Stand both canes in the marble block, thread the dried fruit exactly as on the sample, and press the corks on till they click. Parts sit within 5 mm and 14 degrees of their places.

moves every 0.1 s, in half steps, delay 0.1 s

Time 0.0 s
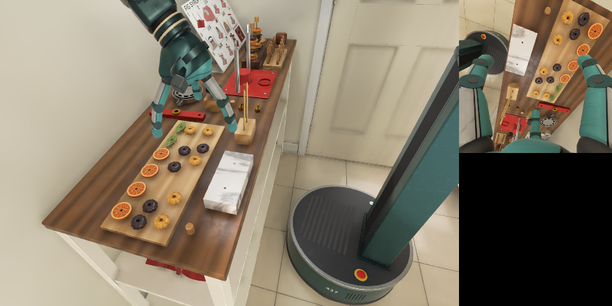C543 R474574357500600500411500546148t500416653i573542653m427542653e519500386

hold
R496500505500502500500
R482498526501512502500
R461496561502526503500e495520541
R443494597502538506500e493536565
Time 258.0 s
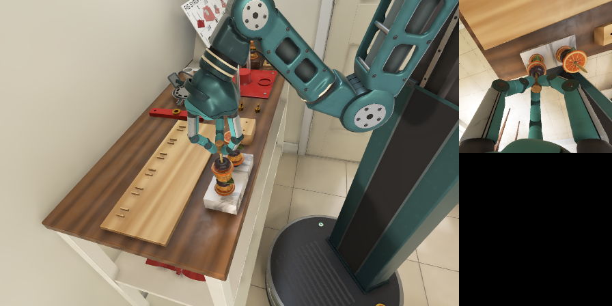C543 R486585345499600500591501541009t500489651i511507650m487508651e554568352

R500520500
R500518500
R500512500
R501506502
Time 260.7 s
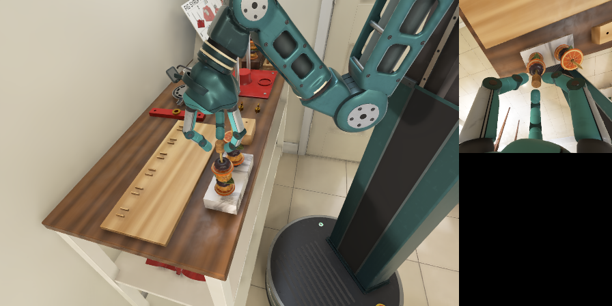C543 R486579346500600500591500541029t500477652i520511653m480512653e548567352

R483448558500520500500
R476468582500524500500
R476482598502528499500
R478488604502532499500
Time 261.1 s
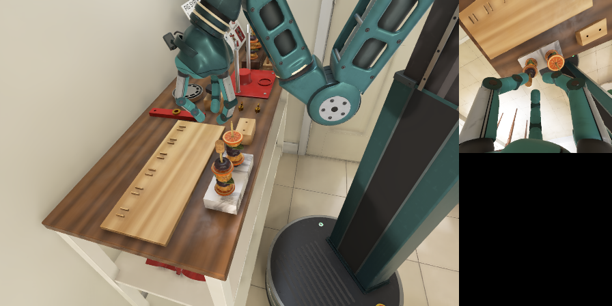C543 R482569359499600500597501526029t500477652i520511653m480512653e538564358

R489494606500534500500
R503496605500534500500
R519498603503530500500
R531498602503524500500
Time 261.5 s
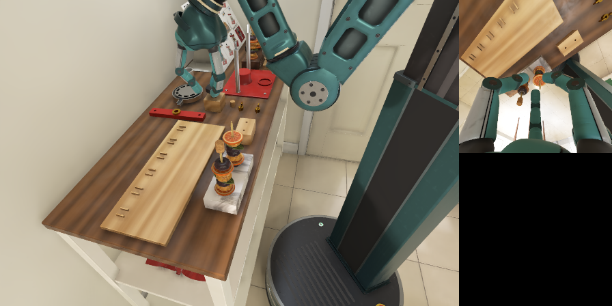C543 R481568382500600499600500501029t500477652i520511653m480512653e536563367

R531498602503514500500
R528500604502506499500
R520500604
R512502603500498500500
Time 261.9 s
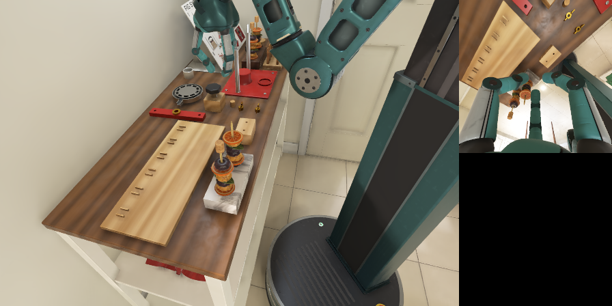C543 R488568405500600500600500492029t500477652i520511653m480512653e538561377

R506508592500486500500
R504514582502472499500
R503528570504464499500
R503542560503462500500
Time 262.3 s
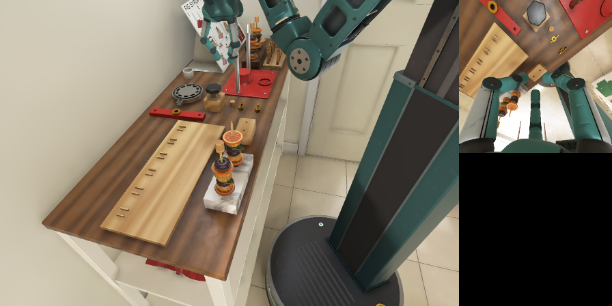C543 R490570424501600500600499506029t500477652i520511653m480512653e538556388

R503554550502462499500
R501562542502464499500
R499564533502464499500
R500562527502464499500
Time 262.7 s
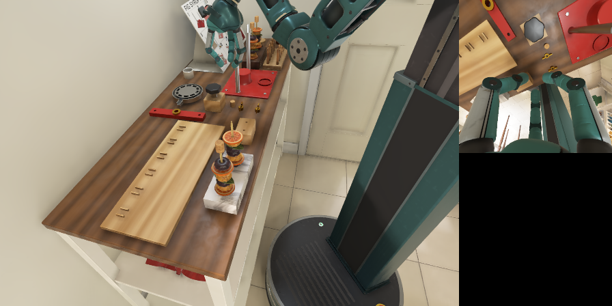C543 R491583435502600500594498533029t500477652i520511653m480512653e539555392

R502560526502464499500
R502560526502462499500
R499558526503462498500
R499556526503464498500
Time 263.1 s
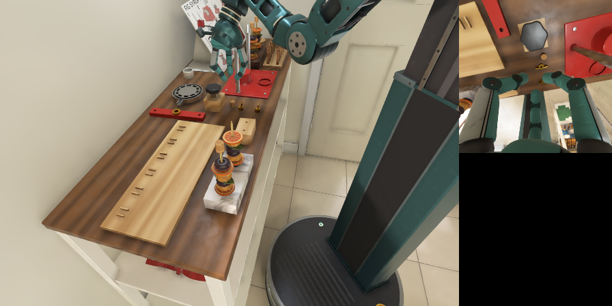C543 R491596440503600502581497558029t500477652i520511653m480512653e538552396

R500554523502468499500
R502546519502472499500
R501532514502478499500
R502520509500486500500
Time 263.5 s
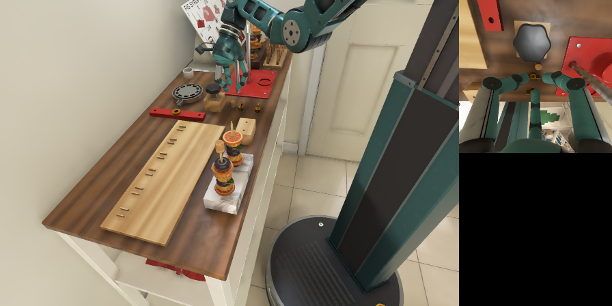C543 R491607445504600503566495575029t500477652i520511653m480512653e535547401

R501510504500494500500
R501504502
hold
R500500500
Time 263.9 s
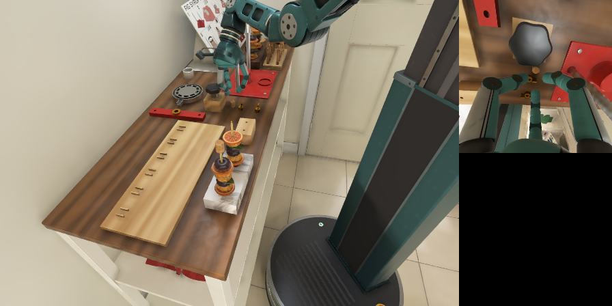C543 R491609446503600503563495578029t500477652i520511653m480512653e535546401

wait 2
R498514501i499499499m501499499
R498530501t500505498i492495496m508495496
R498538501501500502500t500501501i498499500m502499500
R500540503t500503499i495497498m505497498
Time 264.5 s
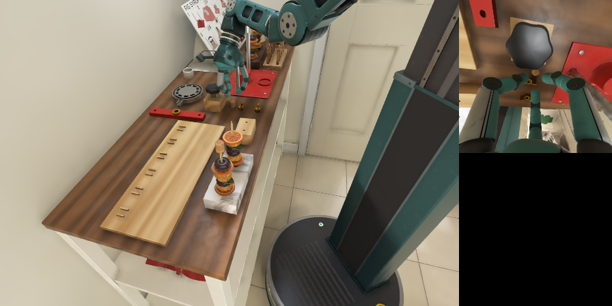C543 R491613446503600503563495578022t500480651i516509651m484509651e535545402

R500538503t500510496i488493494m512493494
R501532502t500501500i499500500m501500500
R501524502t500505498i494496497m506497497
R500518500t500494503i509505505m492505505
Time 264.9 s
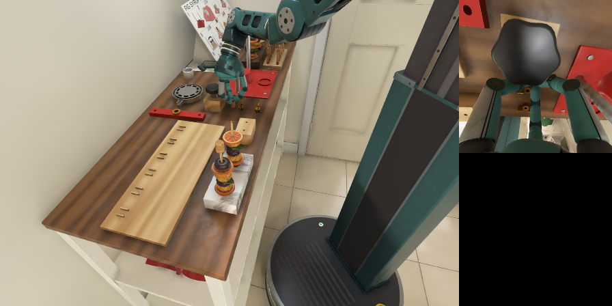C543 R491620447503600504563495578008t500484650i508505647m490506648e534543404

R502518496i512507507
Rt500495503i514508509m492505505
Rt500498501i517510509m496503502
R502518496i519511510m499501500
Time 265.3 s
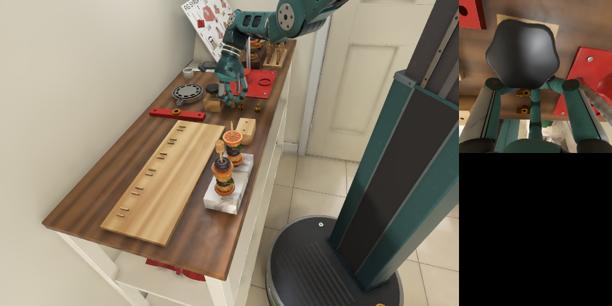C543 R491621447502600505563495578016t500480653i507504646m483510653e533543405

Ri521512511
Ri522513511
Ri506504503
Ri494496497
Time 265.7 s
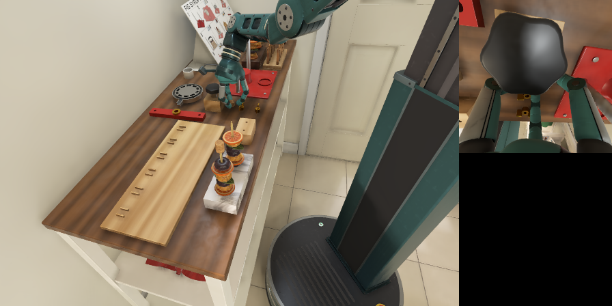C543 R491623447503600504563495578032t500480652i528516657m483510652e533543405

Ri490494496
Ri491495496
R502498499
R502498499
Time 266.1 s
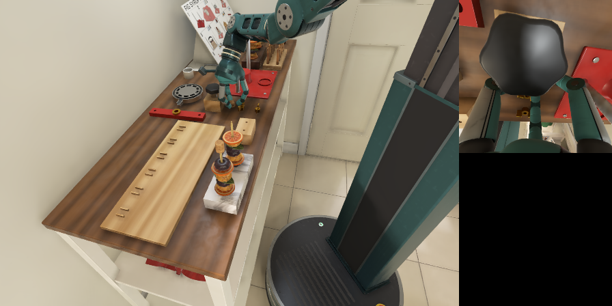C543 R491623447503600504563495578025t500480652i519511653m483510652e533543405

hold
hold
Rt500503500i498499500m502499500
Rt500505500i496498500m504498500
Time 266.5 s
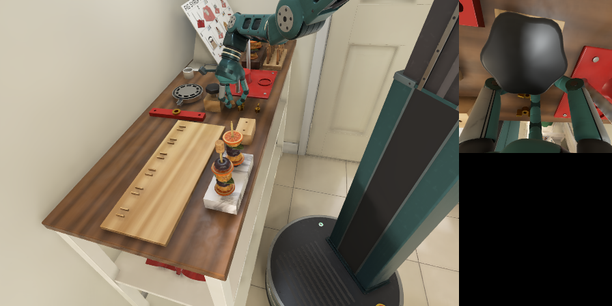C543 R491623447503600504563495578024t500480652i518510652m482510652e534543404

Rt500505500
Rt500505500i496498500m504497500
Rt500501500i499499500m501499500
Rt500504498i494496497m506496497
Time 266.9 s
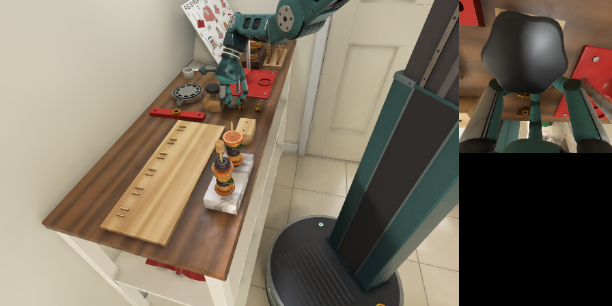C543 R491622447503600504563495578017t500484653i515509653m485509653e534543404

R500500500t500508495i489494493m511494493
Rt500511494i486492492m514492492
R500498500t500508496i491495495m509495495
R500486500t500506498i493496497
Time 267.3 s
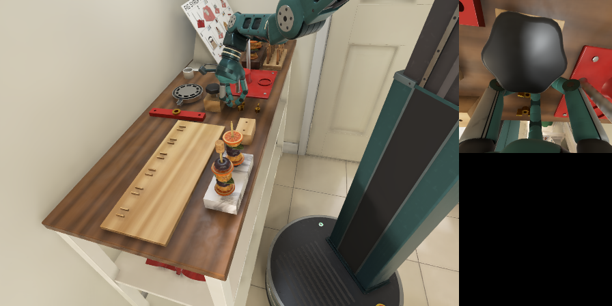C543 R491622447503600504563495578011t500487651i512507651m488507651e534543404

R499472498t500505498i495497498m507496496
R498456497t500503499i498499499m504497498
R498444494500502500500i499499500
R500432483498506501500t500501500i498499499m502499500
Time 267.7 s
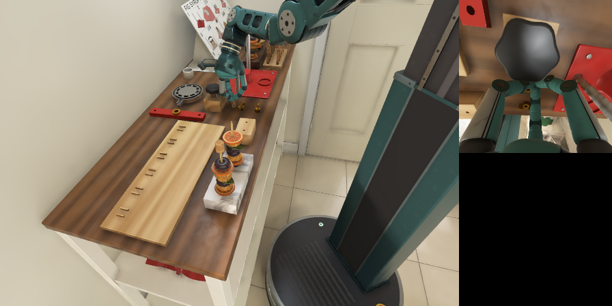C543 R491615446503600504563495578001t500491650i508504649m493504649e535546401

R501428467498510501500t500499502i501501503m498501503
R503438440500516500500t500500502
R504452415498520501500t500501502i500500503m500500503
R506458401497524500500t500503501i498499501m502499501
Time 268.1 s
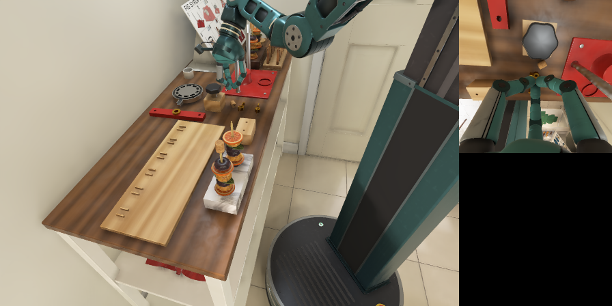C543 R491601437502600504570496571004t500490652i509505652m491505652e539555391

R505466416497522500500t500504500i496498500m504498500
R502484456t500505500i495497500m505497500
Rt500504498i495497497m505497497
Rt500505498i494497497m506497497
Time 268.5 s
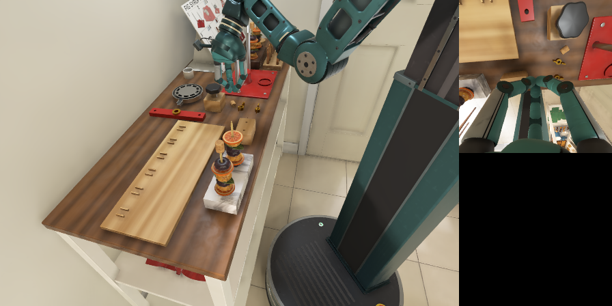C543 R492595423502600503578497563000t500492653i507504654m493504654e542560383

Rt500505497i493496496m507496496
hold
Rt500505498
R500500500i494497497m505497497
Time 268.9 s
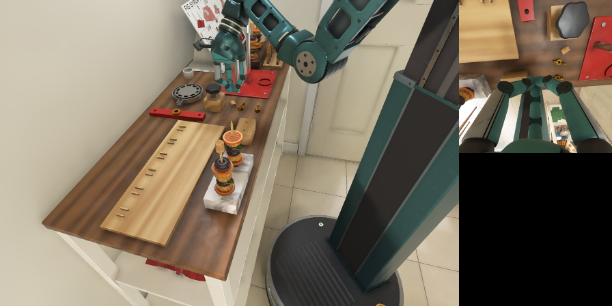C543 R492595423502600502578497563000t500493653i507504653m493504653e542559384

R499504508503494500500t500498499i500500498m500500498
R499510518503490500500t500489499i508505499m492505499
R499516528504484502500t500485499i513507499m487507499
R498520534507480502500t500487500
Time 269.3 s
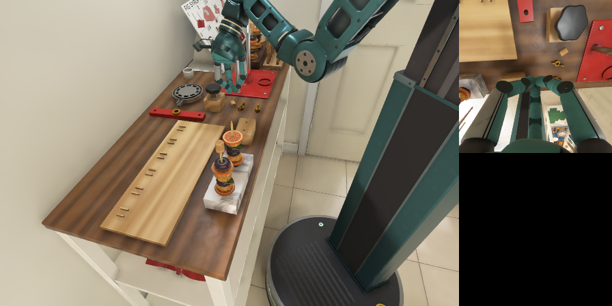C543 R492597426502600504574496567007t500487652i510506652m490506652e541558386

R499522536507478502500
R499522538507478502500m497502501
R496526545508478501500
R495528551507478500500
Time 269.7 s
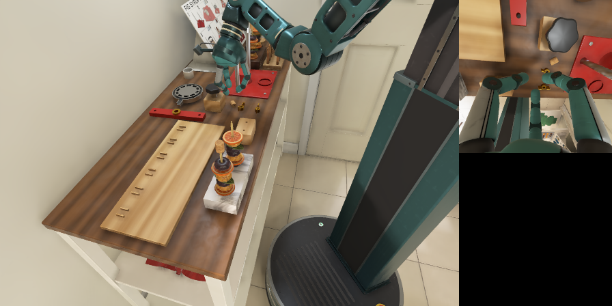C543 R491602434499600509563494578029t500477652i519511652m480511652e539555391

R495528551506482501500
R496526545504486502500
R499518533504490502500
R500510520
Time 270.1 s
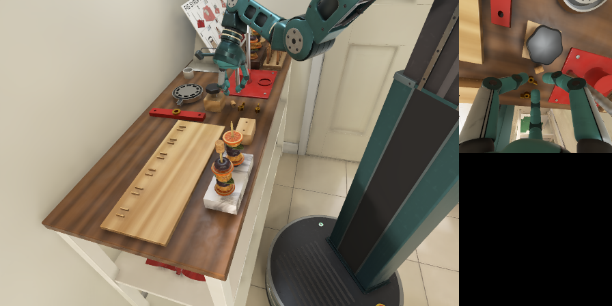C543 R491608445497599512552491585029t500477652i520511652m480511653e537550397

R500506510
R499502506
hold
hold
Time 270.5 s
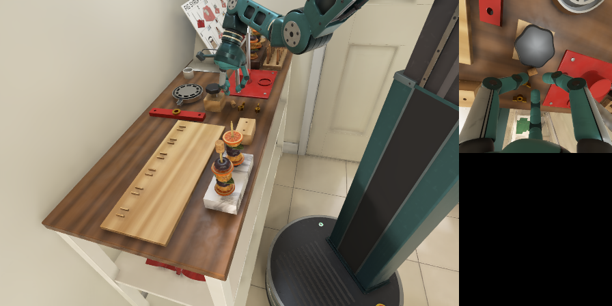C543 R491609447497599513551490585029t500477652i520511652m480511653e536549399

hold
hold
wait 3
R498502501
hold
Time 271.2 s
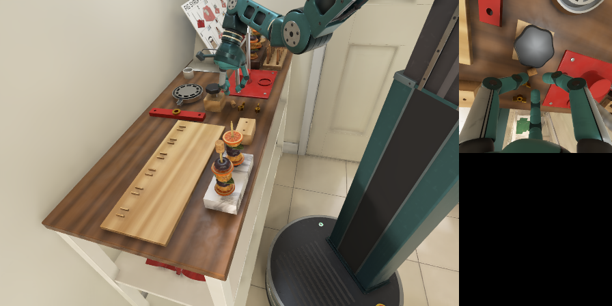C543 R491609447497599513551490585029t500477652i520511652m480511653e536549399

hold
R498514501
R500530503
R501538504500498500500
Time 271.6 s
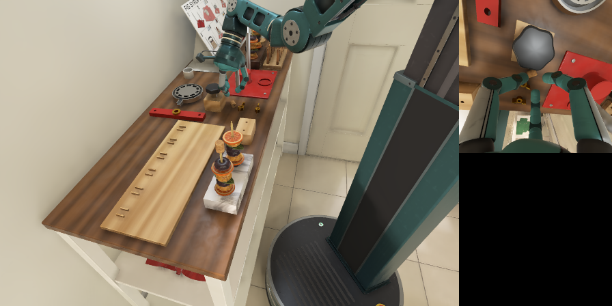C543 R490612447497599513551491585029t500477652i520511652m480511653e536549399

R499540506
R499534506
R500526503
R500520503
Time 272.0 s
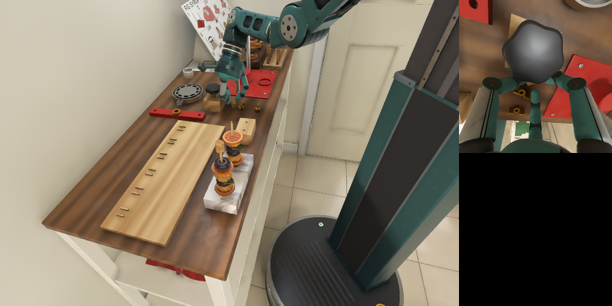C543 R490620448497599513551491586029t500477652i520511652m480511653e535546401

R500516503
R500516503
R500516503
hold
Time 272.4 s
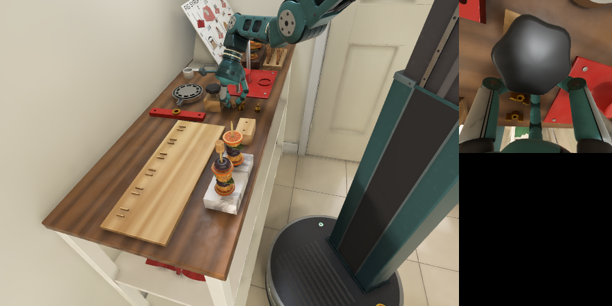C543 R490624449497599513551490586029t500477652i520511652m480511653e534544403

R500504500
hold
hold
Rt500499501
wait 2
Rt500504501i496498501m505497500
R500504500
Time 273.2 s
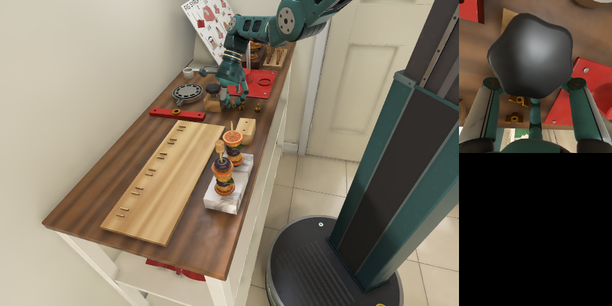C543 R490624449496599513551491586028t500478652i519511652m481511653e534544404

Rt500505500i496498500m505497500
Rt500506500i495497500m505497500
Rt500501500i495497500m501500500
Ri495497500
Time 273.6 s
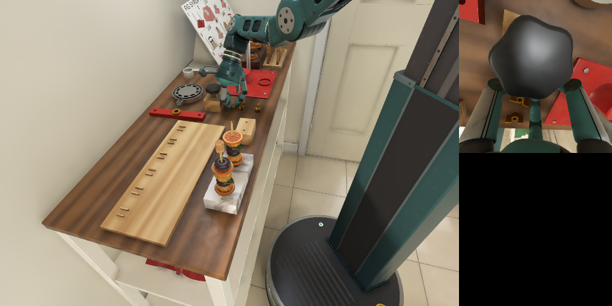C543 R490624449496599513551491586018t500483653i514508653m484509654e534544404

Ri494497499
Ri494497500
Ri495497500
Ri495497500
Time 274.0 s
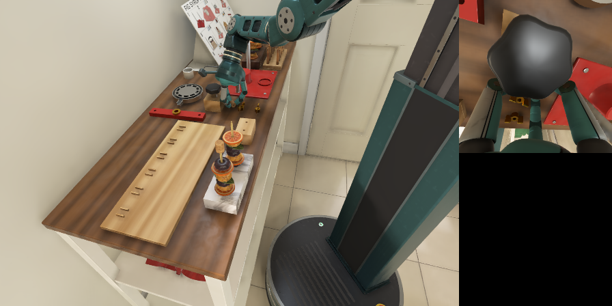C543 R490624449496599513551491586015t500482653i508505653m484509653e534544404

Rt500502499i497498498m504498498
Rt500506498i494497496m509495496
Rt500509496i492495494m512493494
Ri493496495
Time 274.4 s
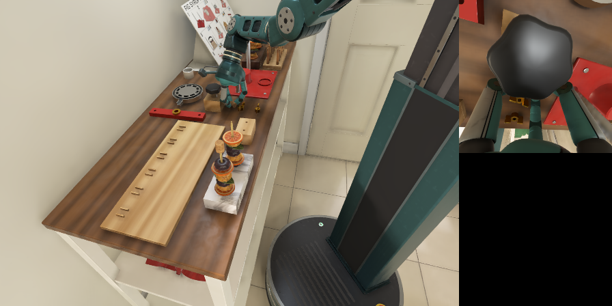C543 R490624449497599513551491586010t500483652i505503652m485509653e534544404

Rm511493494
Rt500507497i494497496m510493494
Rm510493494
hold
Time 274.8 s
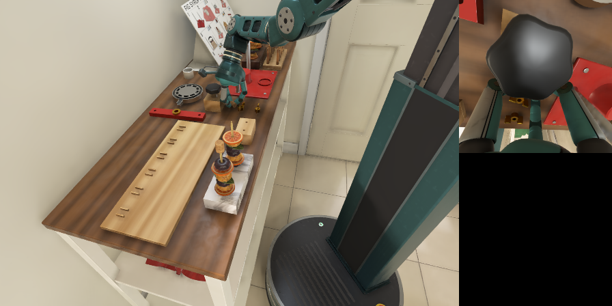C543 R490624449497599513551491586010t500483652i505503651m485509652e534544404

Rm510493495
Ri495497497m510493495
Rm510493495
Rm510492495
Rm510492495
Rm510492495
Rm510492495
Rm509492495
R502502499m509491495
R502500499m509491494
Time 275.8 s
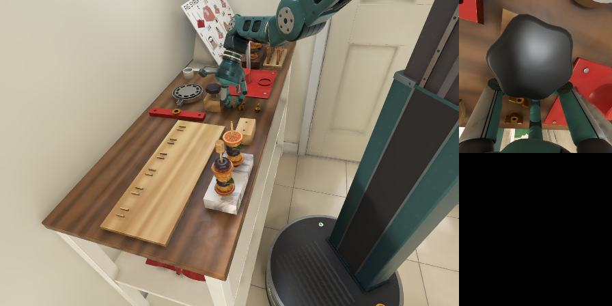C543 R490624449497599513551491586010t500483652i505503651m485509653e534544404

R502494499m509491494
R500490497m509491495
R500486497i496497498m509491495
R500482497m509491495
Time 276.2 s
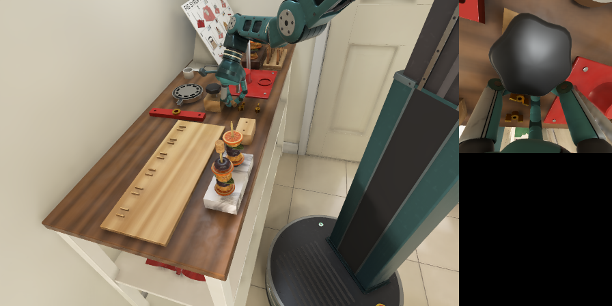C543 R490622449497599513551491586010t500483652i505503651m485508653e534545402

R500480497t499508496m509491494
R500478497m509491494
R500474497m509491494
R501470494m509491495
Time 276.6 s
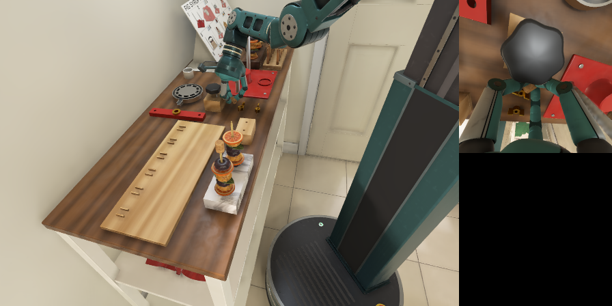C543 R490618448497599513551491586010t500483652i505503652m485508652e535547400

R501470494i496497498m509491495
R502472496i496497498m509491495
R500476497i497497498m509491495
R500482497m509490495
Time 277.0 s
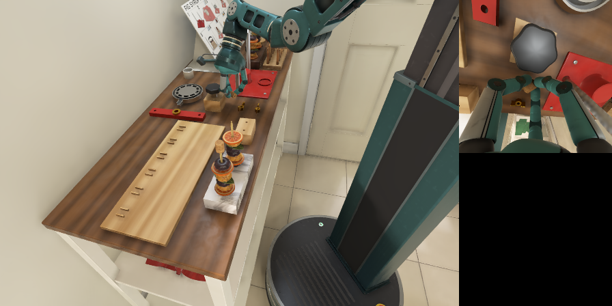C543 R491611447497599513551490586010t500483652i505503652m485508653e536549399

R499488498t499508497m509490495
Rt499508497m509490494
R500498500t499508497i497498498m509490494
Rt499508496m509490494
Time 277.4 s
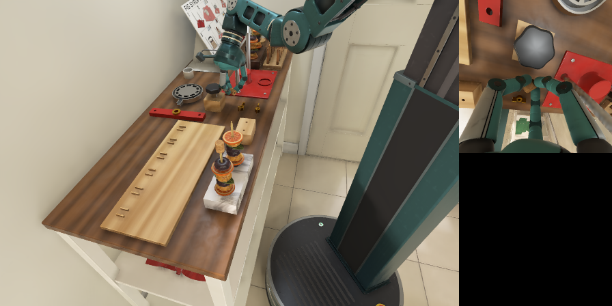C543 R490609447497599513551490586010t500483652i505503652m486508653e536549399

Rt499508496m509490494
Rt499508496i497498498m508490494
Rt499508496m508490494
Rt499508496m508490494
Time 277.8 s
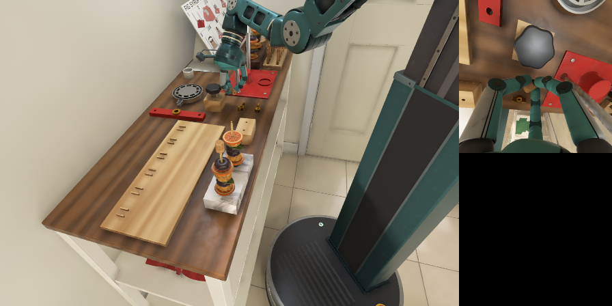C543 R491609447497599513551490586010t500483652i506503652m486508652e536549399

Rt499508496i498498498m508490494
R500494497501500502500t499508497i498498499m508490495
R503486490504498505500t499508497i498498499m508490495
R507484482506494511500t499508497i498498499m508490495
R510488473509490516500t499508496i497497498m508490495
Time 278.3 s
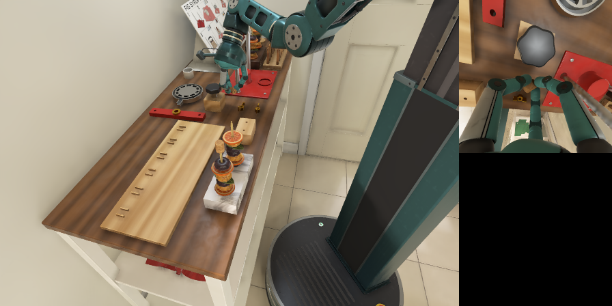C543 R491607445492599515549490586010t500483652i506503652m486508652e539552396

R513494463512486519500t499508496i498497498m508490495
R515498456515482524500t499508496i498497498m508490495
R517498455515482526500t499508496i498497498m508490494
R517496452516482528500i498497499m508490495
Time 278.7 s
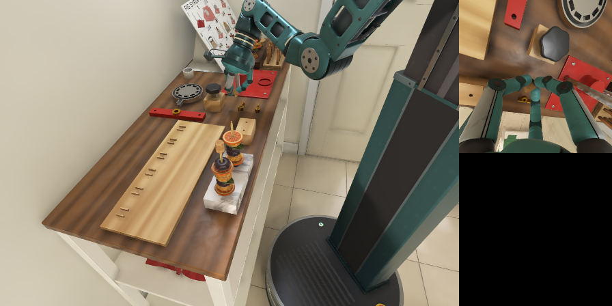C543 R493606437474594524541488591010t500483652i506503652m486508652e548561383

R515496454516482528500i498497499m508490495
R515498454516482528500i498497499m508490495
R515498454516480528500t499508496i498497498m508490494
R515498454516480528500t499508496i498497498m508490494
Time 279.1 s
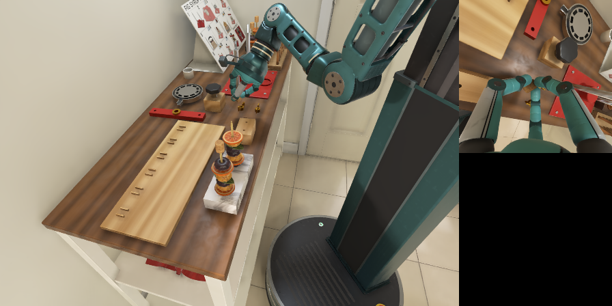C543 R496605427451582530530484594010t500483652i506503652m486508652e558567368

R515498454516482528500i498497499m508490495
R514500455516482528500t499508497i498497499m508490495
R514500455516482528500i498497498m508490495
R515498456516482528500t499508497i498497498m508490495
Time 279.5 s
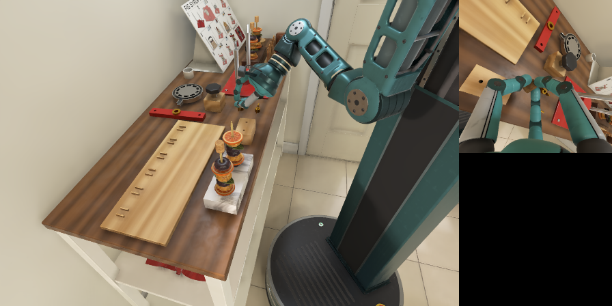C543 R498604417432566531521478595010t500483652i506503652m486508652e565569354

R515498456517482527500t499508496i498497498m508490495
R515500456516482525500t499508496i498497499m508490495
R512502459514482525500t499508496i498497499m508490495
R510504463510486520500t499508496i498497498m508490495
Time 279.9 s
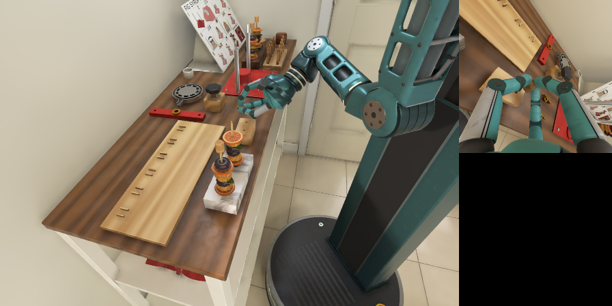C543 R501603407416548528514469594010t500483652i506503652m486508652e568569344

R507512472508490514500t499508496i498497498m508490495
R505524486507494510500t499508496i498497498m508490495
R504530495504496505500i498497499m508490495
R502528499501498502500i498497499m508490495
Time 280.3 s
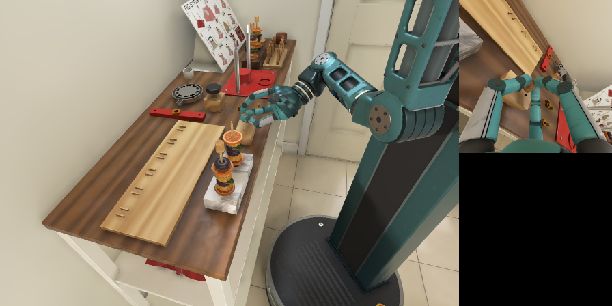C543 R502607403412539525511466593010t500483652i506503652m486508652e568569341

R500520500i498497499m508490495
R500512500i498497498m508490495
R500506500i498497498m508490495
Ri498497498m508490495
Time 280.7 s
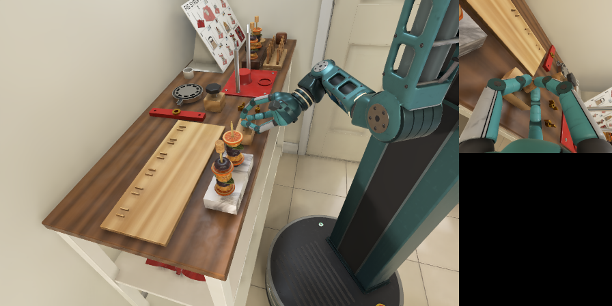C543 R502610403411539525511466593010t500483652i506503652m486508652e568569342

Ri498497499m508490495
Ri499497499m508490495
Ri498497499m508490495
Ri498497498m508491495
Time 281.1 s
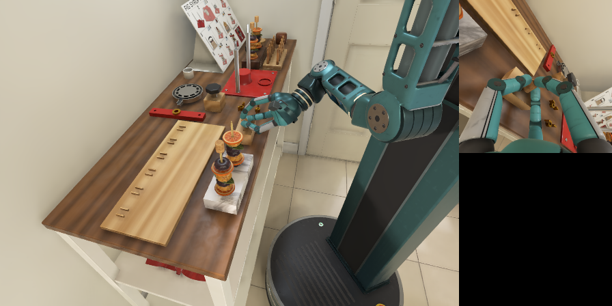C543 R502610403411539525511466593010t500483652i506503652m486508652e568569342

Ri498497498m508491495
Ri498497498m508491495
Ri499497498m508491495
R500502500i499497499m508491495
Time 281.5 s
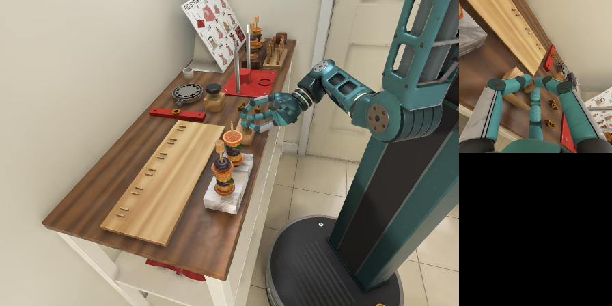C543 R502610403411539525511466593010t500483652i506503652m486508652e568569342

R498504501i499497499m508491495
R498504501i499497499m508491495
R500504500i498497499m508491495
R500504500i498497499m508491495
